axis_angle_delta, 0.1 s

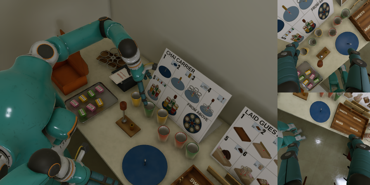R 305 -205 1109, 33 26 -91, 90 -38 22, 126, tips 0 -75 146, 12 74 147, -12 74 147. L 446 232 1040, 33 -1 -94, -1 -100 0, 126, tips 0 75 145, 12 -74 147, -12 -74 147. Base. Camera 457 -515 1894, -4 65 -76, 100 7 1

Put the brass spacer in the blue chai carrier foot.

right position: 0.1 -0.1 0.0; rotation: -0.07 0.99 -0.10 0.1
left position: 0.0 -0.1 0.0
base: 0.0 0.8 -1.9
